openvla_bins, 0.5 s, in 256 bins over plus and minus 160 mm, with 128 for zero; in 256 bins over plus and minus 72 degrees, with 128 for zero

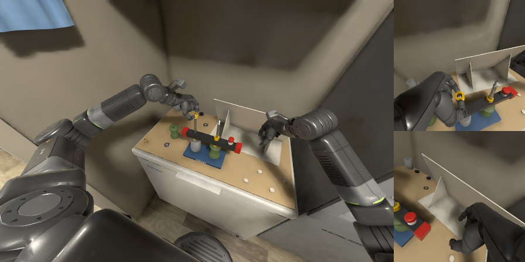R 279 33 569, -25 65 72, 24 -67 70, 31, tips 16 15 124, 15 79 125, 6 43 74, -10 40 66, -22 39 59. L -5 -64 584, 45 75 48, -40 65 -65, 9, tips 18 -30 107, 18 -62 108, 7 -45 63, -10 -42 56, -22 -42 51. Base. Head 23 44. Camera 1482, 0 -72 -70

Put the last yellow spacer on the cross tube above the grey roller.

128 128 128 128 128 128 84 128 128 128 128 128 128 128 128 128 128 128 128 128 128 128 128 131 130 128 128 128 0 127 129 127 128 128 128 128 128 128 128 127 127 128 128 128 128 128 128 128 128
